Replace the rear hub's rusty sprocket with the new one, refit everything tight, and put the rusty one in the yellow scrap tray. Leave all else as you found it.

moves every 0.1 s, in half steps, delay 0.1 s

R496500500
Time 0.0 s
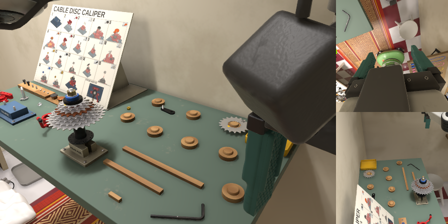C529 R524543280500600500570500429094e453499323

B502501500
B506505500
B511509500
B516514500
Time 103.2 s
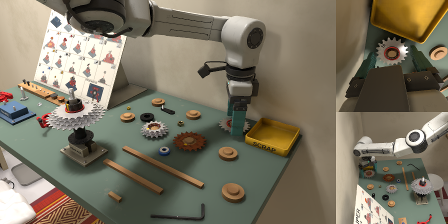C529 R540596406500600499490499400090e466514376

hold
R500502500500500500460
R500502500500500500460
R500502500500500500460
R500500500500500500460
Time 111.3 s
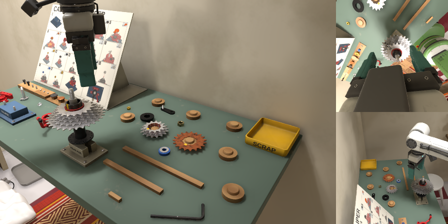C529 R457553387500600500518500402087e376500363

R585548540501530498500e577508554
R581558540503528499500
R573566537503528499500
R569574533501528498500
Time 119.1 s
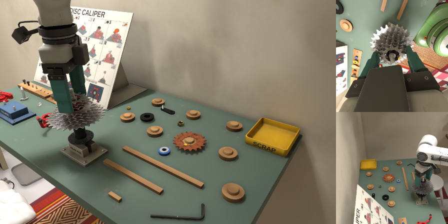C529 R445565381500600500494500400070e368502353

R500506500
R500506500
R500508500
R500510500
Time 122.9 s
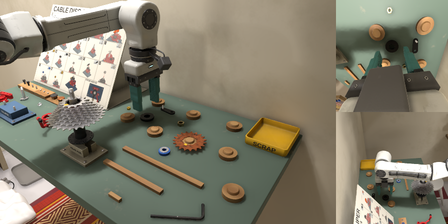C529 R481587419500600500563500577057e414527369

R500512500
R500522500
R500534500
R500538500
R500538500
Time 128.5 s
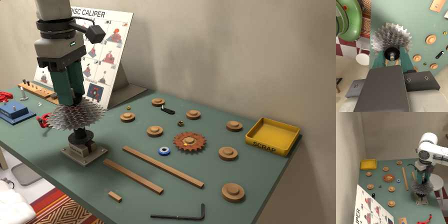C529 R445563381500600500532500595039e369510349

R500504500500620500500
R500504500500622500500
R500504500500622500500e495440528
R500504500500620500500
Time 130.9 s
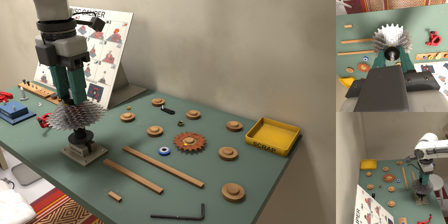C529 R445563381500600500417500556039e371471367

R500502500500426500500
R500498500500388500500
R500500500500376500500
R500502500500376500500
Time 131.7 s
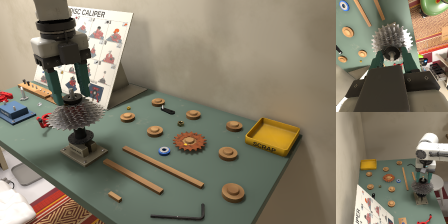C529 R445563381500600500433500426049e368485360

R500502500500374500500
R500502500499376502500
R500502500499376502500e505546483
R500502500500376500500
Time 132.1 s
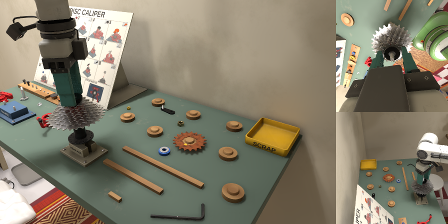C529 R445563381500600500516500401049e367496356

R500502500500376500500
R500502500500376500500
R500504500500374500500
R500504500500374500500e518556473
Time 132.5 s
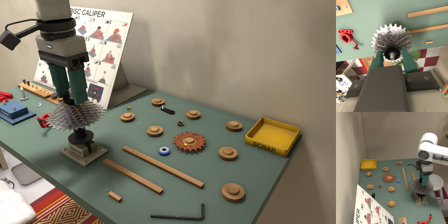C529 R445563381500600500587500451049e369507350

R500502500500376500500
R500502500500376500500
R501502498500376500500
R501502498500376500500
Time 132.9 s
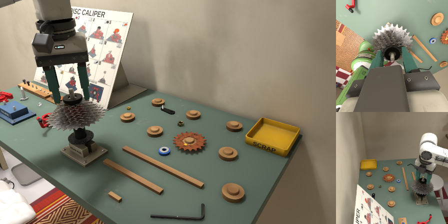C529 R445563382501600500593499538049e373520344

R500502500500376500500e540558471
R500502500500376500500e539550475
R500502500499376502460e525528487
R501502498499404502460e509508499
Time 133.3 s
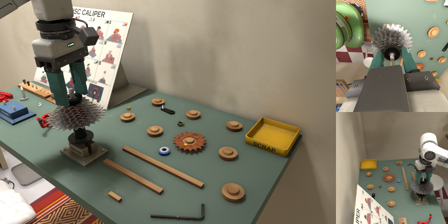C529 R445563381500600500529500596049e381533337

R500502500500446500460e496494505
R500502500500480500500
R500502500500496500460
R500502500500500500490
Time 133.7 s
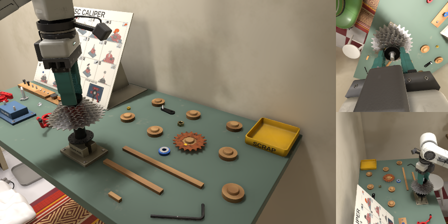C529 R445563381500600500494500600040e382533337

R500502500500500500490
R500502500500500500490
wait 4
R500502500500550500500e476470516
R500502500500600500500
R500504500500622500500
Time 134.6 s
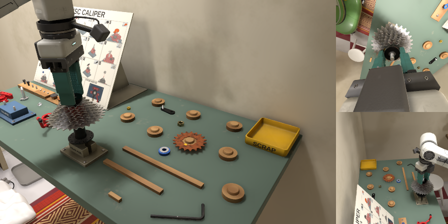C529 R445563381500600500516500599039e380532338

R500504500500624500500e460432538
R500504500500626500500
R500502500500626500500
R500502500502626501500
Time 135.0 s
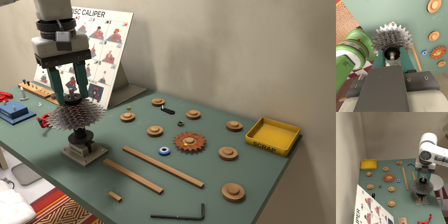C529 R445563381500600500587500549039e372518345

R500504500502624501500e480432533
R500504500500624500500
R500504500500624500500
R500502500500626500500
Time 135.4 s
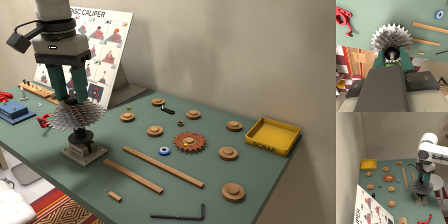C529 R445563381500600500597500474039e368505351

R500502500500626500500
R500502500500624500500
R500502500500624500500e501440529
R500504500500626500500
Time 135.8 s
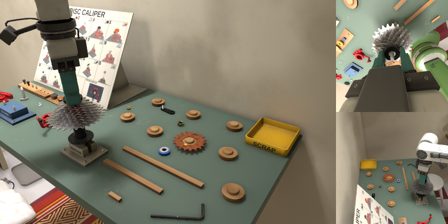C529 R445563381500600500540500408039e367494357

R500504500500626500500
R500504500500624500500
R500504500500624500500
R500504500500626500500
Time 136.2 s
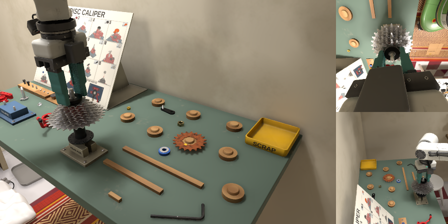C529 R445563381500600500454500411039e368483362

R500502500500626500500
R500502500500624500500e513452521
R500504500500624500500
R500504500500620500500e504484506
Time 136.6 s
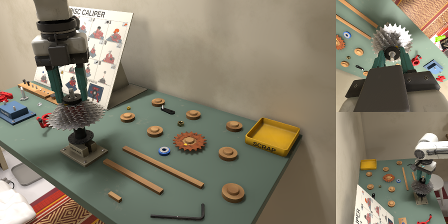C529 R445563381500600500400500492039e370474366

R500504500500614500510e498500499
R500502500501582498500
R500502500500540500500
R500502500500474500500
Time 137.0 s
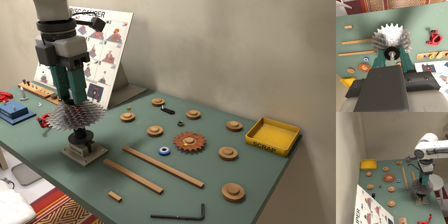C529 R445563381500600500418500557039e371472367

R500502500500416500500
R500502500500384500500
R500502500500376500500
R500502500500374500500
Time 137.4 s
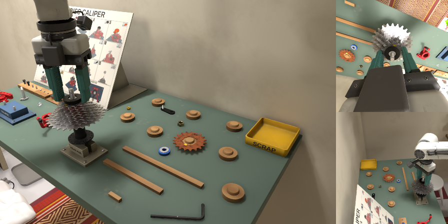C529 R445563382500600500400500501049e370476365

R501502498502376501500
R501502498500376500500
R500502500500376500500
R500502500500374500500e497540481
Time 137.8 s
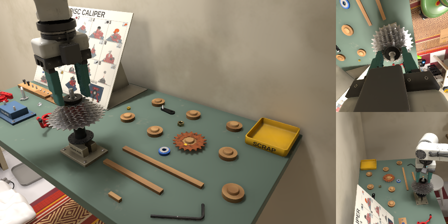C529 R445563381500600500437500423049e368486360

R500502500500374500500
R500502500500376500500
R500504500500376500500
R500502500499376502500
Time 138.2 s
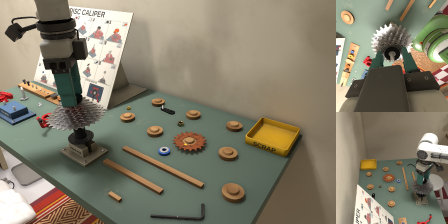C529 R445563381500600500521500402049e367496356

R501502498500376500500
R500502500500376500500
R500502500500376500500
R500502500500374500500e518556473
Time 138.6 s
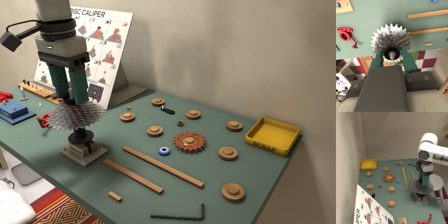C529 R445563381500600500584500445049e369508350

R501504498500374500500
R500504500500376500500
R500502500500376500500
R500502500500376500500e536560470
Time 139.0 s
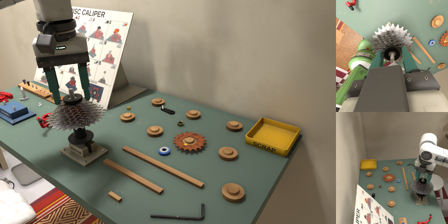C529 R445563382500600500591500542049e373521343

R500502500500376500500
R500502500500376500500e539548475
R501502498500378500460e522526488
R500502500500412500460e504504500
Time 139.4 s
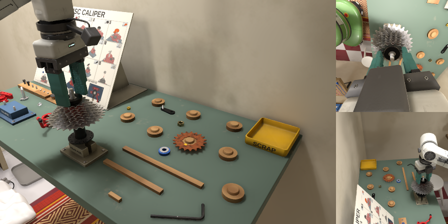C529 R445563381500600500535500594049e381533336

R498502499500456500460e495492507
R500502500500484500500
hold
R500502500500500500460
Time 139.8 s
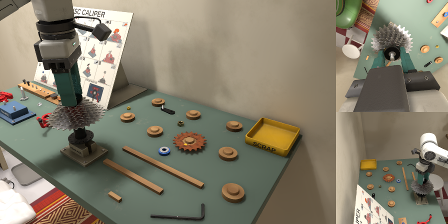C529 R445563381500600500493500600041e382534336

R500502500500502500490
R500502500500500500490
R500502500500500500490
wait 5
R500502500500550500500
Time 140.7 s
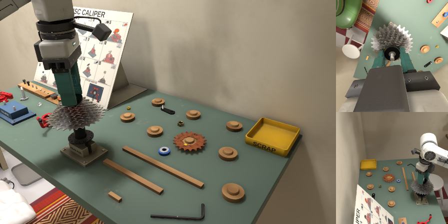C529 R445563381500600500494500600040e382534336

R500502500500600500500e461444531
R500502500500624500500
R500502500500624500500
R500502500500626500500e467430538
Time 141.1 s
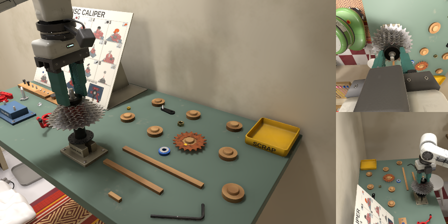C529 R445563381500600500548500588040e376525341

R500502500502626501500
R500502500502624501500
R500502500500624500500
R500502500500624500500e485434535
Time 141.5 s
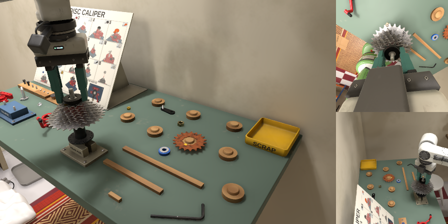C529 R445563381500600500598500518040e370512348

R500502500500626500500
R500502500500626500500
R500502500500624500500
R500502500500624500500e497442527
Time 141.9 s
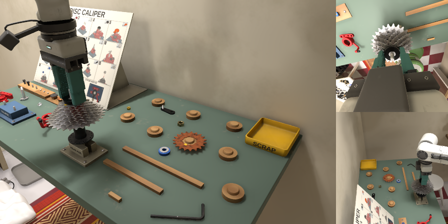C529 R445563381500600500575500434040e367499354

R500502500500624500500
R500502500500624500500
R500502500500626500500
R500502500500626500500e505444524
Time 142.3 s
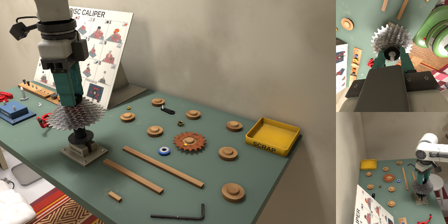C529 R445563381500600500485500401040e368489359

R500502500500624500500
R500502500500624500500
R500502500500626500500
R500502500500626500500
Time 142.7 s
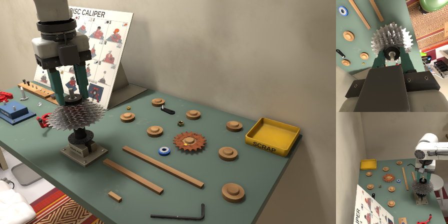C529 R445563381500600500420500440040e369479364

R500502500500624500500
R500502500501620498500e502478505
R500502500501614498510e500490500
R500502500500582500509
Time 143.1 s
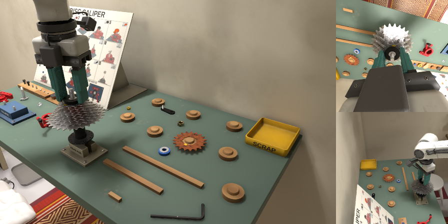C529 R445563381500600500406500534040e371472367

R500502500500538500500
R500502500500474500500
R500502500500416500500
R500502500501384498500
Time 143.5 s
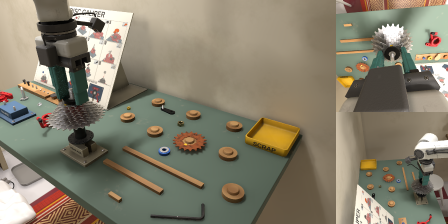C529 R445563381500600500410500543049e371472367

R500502500500376500500
R500502500500376500500
R500502500500376500500
R501502498500376500500
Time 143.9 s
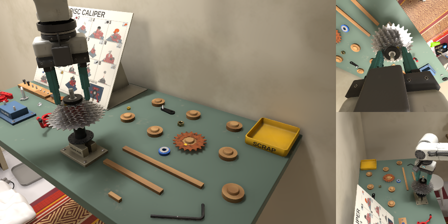C529 R445563382500600500409500458049e369481363

R500502500500376500500
R500502500500376500500
R500502500500374500500
R501502498499374502500
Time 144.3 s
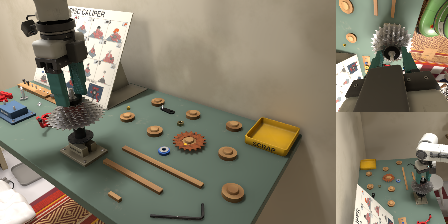C529 R445563381501600500476500403049e367491358

R501502498499376502500e502550479
R500502500500376500500
R500502500500376500500
R500502500500376500500e511552474
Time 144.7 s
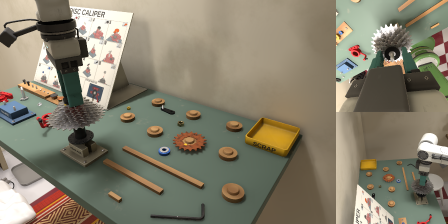C529 R445563381500600500561500421049e368502353

R502504501500376500500
R500502500500374500500
R500502500500374500500
R500502500499376502500
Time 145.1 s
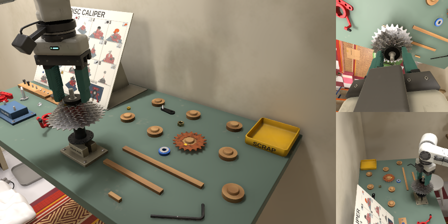C529 R445563381500600500600500498049e371514346

R500504500499376502500e531558472
R500502500500376500500
R500502500500376500500
R501502498500376500500e538552472
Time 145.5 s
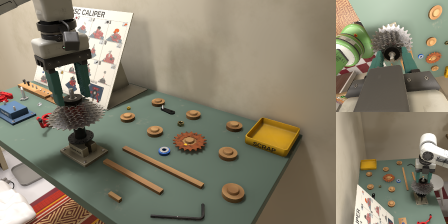C529 R445563382500600500564500577049e377527340

R501502498500378500460e520526489
R500502500502412501460e502504501
R500502500500456500460e495492507
R500502500500486500500
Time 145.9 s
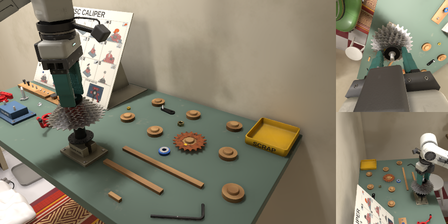C529 R445563381500600500497500600049e382535336

R498502499500496500500
R500502500500498500490
R500502500500500500490
R500502500500500500490
hold
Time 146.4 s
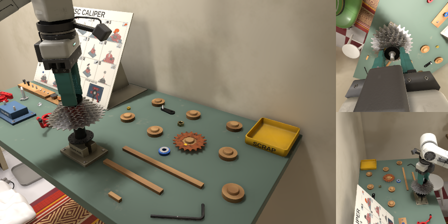C529 R445563381500600500494500600039e382534336

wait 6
R500504500500550500500
R500504500500600500500e461444531
R500504500500624500500
R500504500502626501500
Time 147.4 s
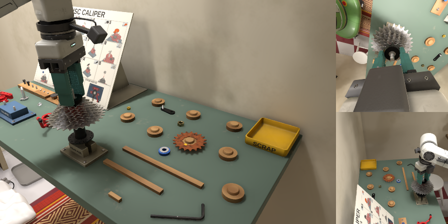C529 R445563381501600500527500596039e378529339

R500504500502626501500e467430538
R500504500502626501500
R499504502500626500500
R499504502500626500500
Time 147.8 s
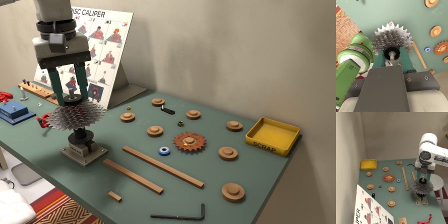C529 R445563381500600500592500539039e371515346

R499504502500624500500
R500504500502624501500e488434534
R500504500502626501500
R500504500502626501500
